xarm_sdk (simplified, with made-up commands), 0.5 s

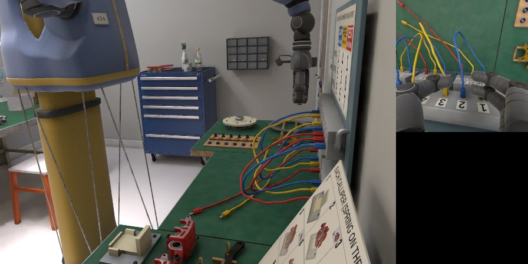R 883 69 257, 2 -11 -99, -12 99 -12, 34, tips 0 -29 159, 15 27 160, -15 28 160. Base. Camera 1048 -1067 499, -42 86 -29, 90 43 -5
arm.set_servo_cartesian([883.5, 68.9, 257.1, -173.4, 0.4, -173.1])
arm.set_gripper_position(191)
arm.move_thumb(0.0, -29.3, 159.4)
arm.move_index(15.2, 27.2, 160.0)
arm.move_middle(-15.2, 27.6, 159.8)
base.move(0.0, 0.0, 0.0)

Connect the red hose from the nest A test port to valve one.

arm.set_servo_cartesian([802.1, -11.9, 247.9, -176.0, 2.7, -205.0])
arm.set_gripper_position(193)
arm.move_thumb(0.0, -29.2, 158.5)
arm.move_index(15.2, 27.6, 159.9)
arm.move_middle(-15.2, 27.3, 159.9)
base.move(0.1, 0.0, 0.0)
